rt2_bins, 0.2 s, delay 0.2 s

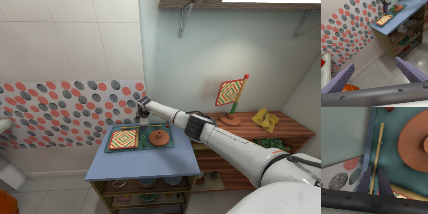R 723 -273 685, 40 -7 -91, -83 41 -39, 20. L 357 485 901, 62 -54 -57, -78 -54 -33, 128. Head -32 33. Camera 145 -48 1231, 71 -45 -54, -54 -84 0

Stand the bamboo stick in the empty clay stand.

0 128 128 128 128 128 128 255 128 128 128 128 128 128 0 128 128
